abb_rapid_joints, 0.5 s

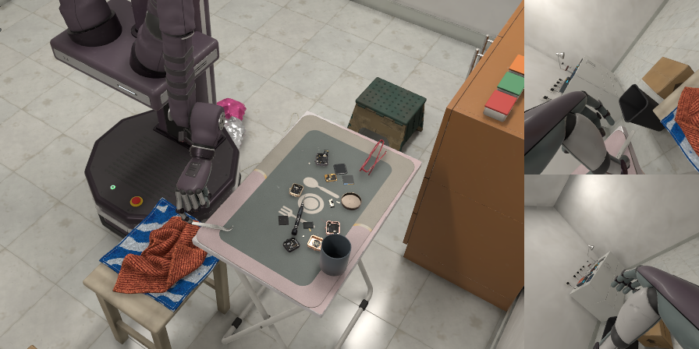R joints -16 -3 -21 127 86 42 -46, 480 -59 1094, 6 97 -25, 100 -6 0, 114, tips 15 -24 137, 21 109 141, 4 109 141, -13 110 136, -28 111 118. L joints 21 21 -30 138 -30 -39 -21, 388 541 749, 13 29 -95, -99 -3 -14, 36, tips 15 -6 140, 15 -77 141, 6 -35 80, -9 -32 70, -22 -31 62. Torso joints 447. Camera 1062 1211 2000, -53 -37 -76, -57 82 0
T_ROB_R: MoveAbsJ [-15.7,-3.0,-20.6,126.6,85.9,42.0,-45.7], vmax, fine, tool0;
T_ROB_R: g_MoveTo 114.2;
T_ROB_R: Set_thumb [15.1,-24.4,137.4];
T_ROB_R: Set_index [21.1,109.2,140.6];
T_ROB_R: Set_middle [3.9,109.5,140.5];
T_ROB_R: Set_ring [-12.6,110.0,135.9];
T_ROB_R: Set_little [-28.1,111.1,118.2];
T_ROB_L: MoveAbsJ [21.2,20.9,-29.6,138.5,-30.0,-39.2,-21.0], vmax, fine, tool0;
T_ROB_L: g_MoveTo 35.8;
T_ROB_L: Set_thumb [15.1,-5.6,139.6];
T_ROB_L: Set_index [15.3,-77.4,140.5];
T_ROB_L: Set_middle [6.3,-35.2,79.6];
T_ROB_L: Set_ring [-8.6,-32.4,69.8];
T_ROB_L: Set_little [-22.2,-31.3,62.5];
Set_torso [446.5];

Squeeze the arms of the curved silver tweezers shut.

T_ROB_L: MoveAbsJ [11.3,26.9,-36.3,143.6,-27.5,-47.5,-57.5], vmax, fine, tool0;
T_ROB_L: g_MoveTo 16.1;
T_ROB_L: Set_thumb [15.0,-18.3,139.6];
T_ROB_L: Set_index [15.3,-60.4,140.6];
T_ROB_L: Set_middle [6.1,-35.3,79.0];
T_ROB_L: Set_ring [-8.6,-32.4,69.2];
T_ROB_L: Set_little [-22.2,-31.5,61.8];
